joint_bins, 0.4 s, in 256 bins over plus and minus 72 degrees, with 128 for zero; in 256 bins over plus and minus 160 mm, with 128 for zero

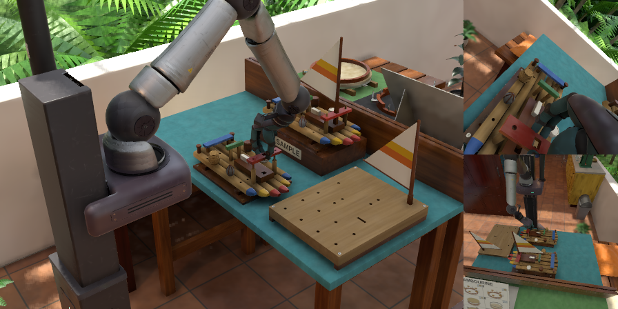R joints 2 54 1 95 -126 -47 45, 509 105 135, 0 0 -100, 0 100 0, 21, tips 15 27 124, 24 64 125, 6 64 125, -10 43 56, -22 42 51. Torso joints 820. Base. Camera -421 -1022 986, 51 70 -50, 80 -60 -3

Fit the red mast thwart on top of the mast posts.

128 130 128 128 128 129 127 17 128 128 128 128 128 128 128 128 128 128 128 128 128 128 128 128 128 128 128
